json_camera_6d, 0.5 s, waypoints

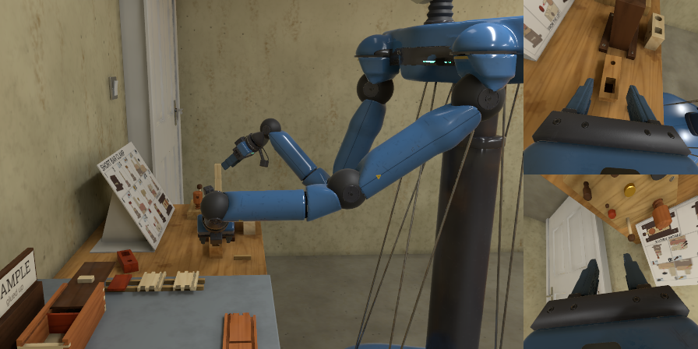R -123 -40 1778, -69 55 47, -44 20 -88, 46. L -131 179 1337, -9 45 89, 99 -2 11, 60. Base. Camera 540, 0 -97 -23
{"right": {"position": [-0.123, -0.040, 1.778], "rotation": [0.577, 0.811, -0.099, -0.435, 0.203, -0.877], "gripper": 0.046}, "left": {"position": [-0.131, 0.179, 1.337], "rotation": [-0.071, -0.893, 0.445, 0.993, -0.024, 0.111], "gripper": 0.060}, "base": [0.000, 0.000, 0.000]}

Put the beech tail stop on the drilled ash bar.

{"right": {"position": [-0.123, -0.039, 1.777], "rotation": [0.576, 0.811, -0.098, -0.435, 0.203, -0.877], "gripper": 0.046}, "left": {"position": [-0.133, 0.203, 1.360], "rotation": [-0.071, -0.893, 0.445, 0.993, -0.024, 0.111], "gripper": 0.060}, "base": [0.000, 0.000, 0.000]}
